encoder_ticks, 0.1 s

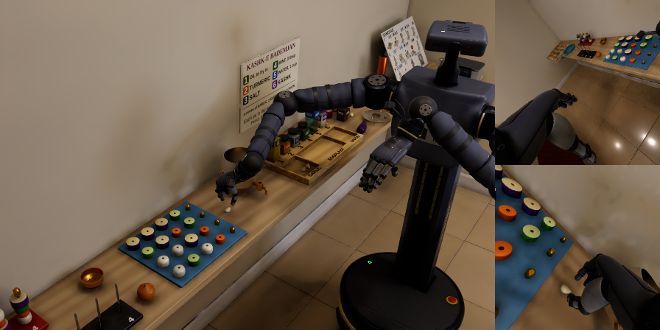R joints 74 56 -91 72 -129 88 -73, 557 -527 56, -9 -1 -100, 7 -100 0, 17, tips 15 25 124, 15 70 125, 7 44 74, -10 40 66, -22 39 60. L joints 86 18 -54 99 60 -101 45, 545 15 367, 0 0 -100, -93 37 0, 96, tips 15 12 123, 21 -106 124, 4 -106 125, -13 -107 122, -28 -104 102. Torso joints 676. Base. Camera 1766 468 1192, -68 -51 -53, -61 80 1
2889,2690,1011,2872,579,3051,1213,17,15,25,124,15,70,125,7,44,74,-10,40,66,-22,39,60,3023,2256,1436,3172,2730,893,2560,96,15,12,123,21,-106,124,4,-106,125,-13,-107,122,-28,-104,102,676,0,0,2048

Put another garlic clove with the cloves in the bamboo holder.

2882,2686,1010,2867,577,3044,1217,17,15,25,124,15,70,125,7,43,73,-10,40,66,-21,39,60,3023,2256,1436,3171,2730,894,2560,96,15,12,123,21,-106,124,4,-106,125,-13,-107,122,-28,-104,102,676,0,0,2048
